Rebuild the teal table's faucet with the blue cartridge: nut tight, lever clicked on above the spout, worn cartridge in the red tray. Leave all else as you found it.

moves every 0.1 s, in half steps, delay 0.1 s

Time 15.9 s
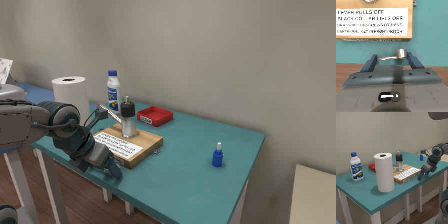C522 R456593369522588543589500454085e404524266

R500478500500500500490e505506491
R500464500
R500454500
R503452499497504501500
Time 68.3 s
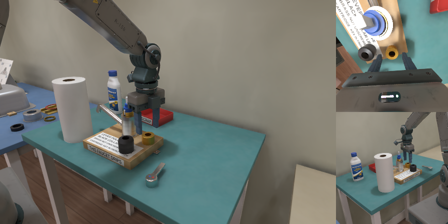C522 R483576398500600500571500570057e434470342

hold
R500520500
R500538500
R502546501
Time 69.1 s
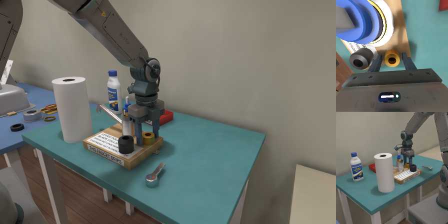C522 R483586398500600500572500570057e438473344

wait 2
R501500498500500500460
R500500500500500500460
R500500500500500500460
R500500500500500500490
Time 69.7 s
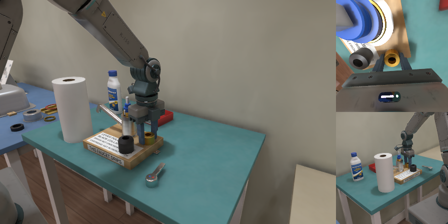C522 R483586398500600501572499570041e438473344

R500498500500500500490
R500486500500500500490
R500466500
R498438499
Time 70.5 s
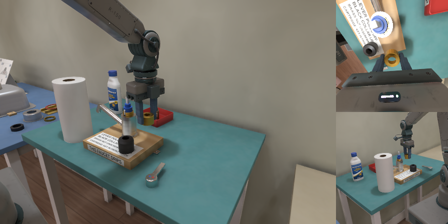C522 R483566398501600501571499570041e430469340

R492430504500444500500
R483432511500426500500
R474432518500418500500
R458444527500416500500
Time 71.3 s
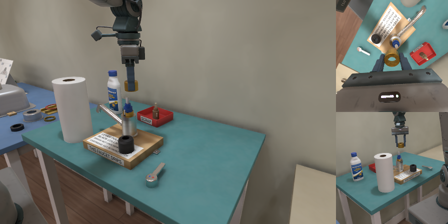C522 R470544407500600500472500596041e420465337

R484528509502458501500
R495518502502478501500
hold
hold
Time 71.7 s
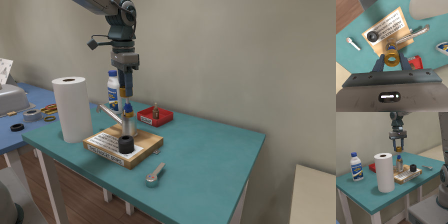C522 R466549410500600500447500585041e420466338

hold
R503514499
R503530499
R503544499
R501546498
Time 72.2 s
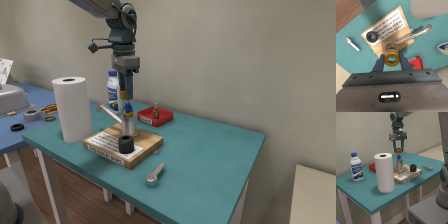C522 R466552410500600500447500585041e421466339

R500542500
R500534500
R500528500
R500522500
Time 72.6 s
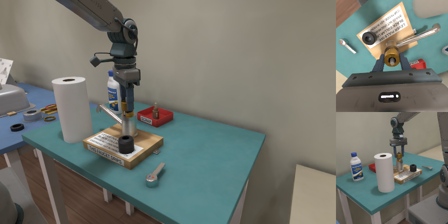C522 R466562410500600500447500585041e425467340

R500514500
hold
hold
R499508497500528500500
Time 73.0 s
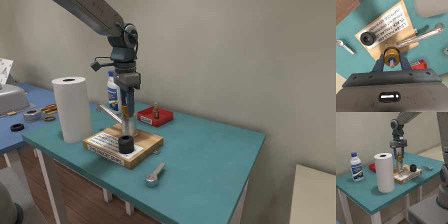C522 R466564410500600500447500585041e426467341

R499508497500560500500
R499506497499586502500
R499506497499604502500
R499506497499614502500
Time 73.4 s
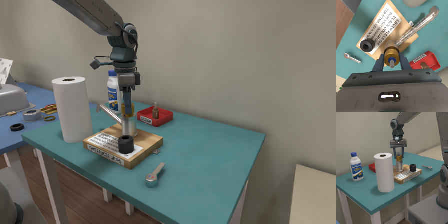C522 R466564410500600500483500599041e425467341

R499506497499616502500
R499506497499614502500
R499506497499614502500
R499506497499614502500
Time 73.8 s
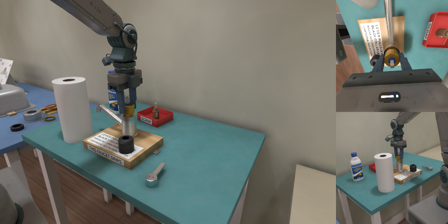C522 R466564410501600500562499579041e422467343

R499506497501616503500
R499504497501616503500
R499504497501614503500
R497504497501614503500
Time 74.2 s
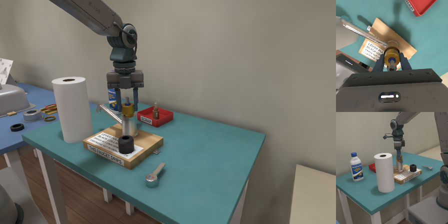C522 R466564410501600500600499505041e421467344

R497504497501616503500
R497504497501616503500
R497504497501614503500
R497504497501614503500
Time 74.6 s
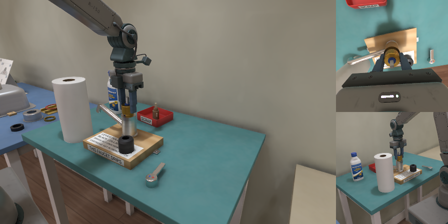C522 R467564410501600499570499428041e420467345

R497504497502614501500
R497504497502616501500
R497502497502616501500
R496502499502614501500
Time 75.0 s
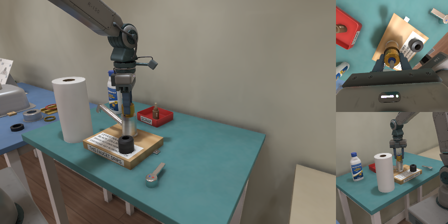C522 R467564410501600499493499400041e418467347

R496502499502614501500
R496502499502616501500
R496502499502616501500
R498502499502614501500
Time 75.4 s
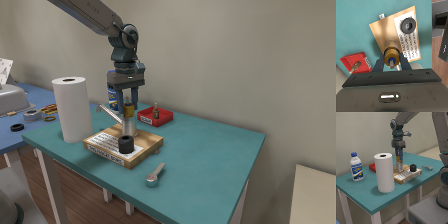C522 R467564410500600499420499440041e417467348

R498502499502610501500
R498502499502596501500
R498502499500574500500
R498500499500542500500
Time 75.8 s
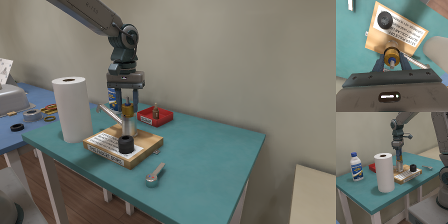C522 R466564410500600499401500514041e416467348

R498500499502516501500
hold
hold
R498502499500500500515
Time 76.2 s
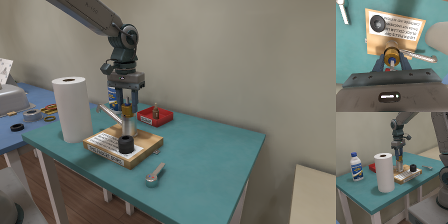C522 R466564410500600500405500532041e416467349

hold
hold
hold
R500498500502496501500
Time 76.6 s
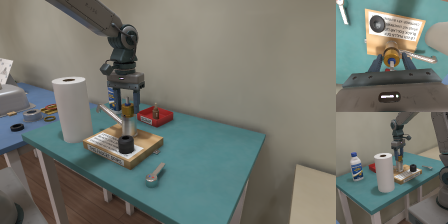C522 R466565409500600499405500532056e416467349

R500498500502472501500
R500500500500444500500
R502500501501416498500
R502500501501396498500
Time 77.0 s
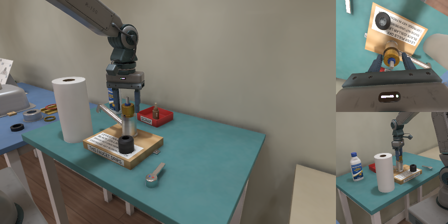C522 R466565410500600500400500504056e416467348

R501500498500388500500
R500500500500388500500e512500492
R500500500501388498500
R501498498501386498500
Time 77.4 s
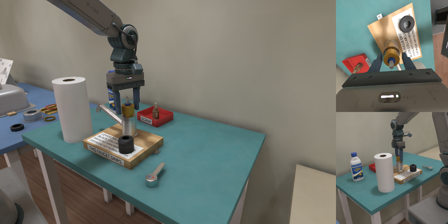C522 R466565410500600500430500429056e417467347

R500498500500386500500
R500500500500388500500
R500500500500388500500
R500500500500386500500
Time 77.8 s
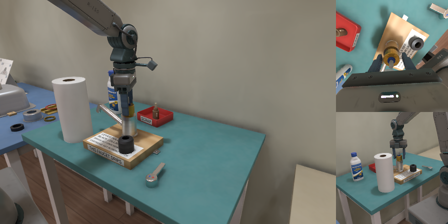C522 R466564409500600500507500400056e419467346

R500500500500386500500
R500500500500388500500
R500500500500388500500
R502500501501386498500
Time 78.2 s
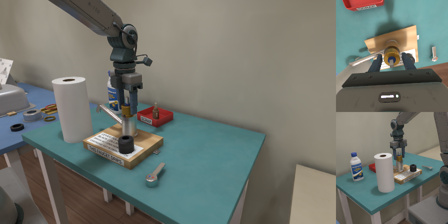C522 R466564410500600500579500439056e420467345

R502500501501386498500
R500500500500388500500
R500500500500388500500
R500500500500386500500
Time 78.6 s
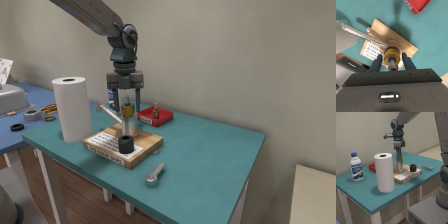C522 R466564410500600500598500519056e421467344

R498500499500386500500
R500500500500388500500
R500498500500388500500e512502490
R500498500503386499500
